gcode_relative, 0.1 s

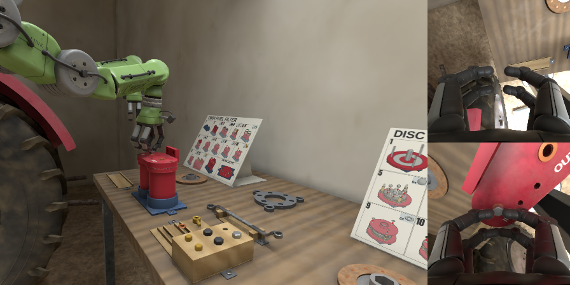R 467 96 958, -8 11 -99, -80 -60 0, 11, tips 19 -14 131, 18 13 131, -18 6 129, -18 -6 130. L 529 458 1032, 0 0 -100, -24 -97 0, 15, tips 19 15 131, 18 -16 131, -18 -15 131, -18 16 131. Base. Camera 195 -734 1109, 54 83 -14, 84 -54 2

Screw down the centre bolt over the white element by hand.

T1 G91 G1 X3.7 Y0.7 Z-0.1 A-0.1 B0.0 C-12.7 S0.0
T2 G91 G1 X0.0 Y0.0 Z0.0 A0.0 B0.0 C0.0 S15.1
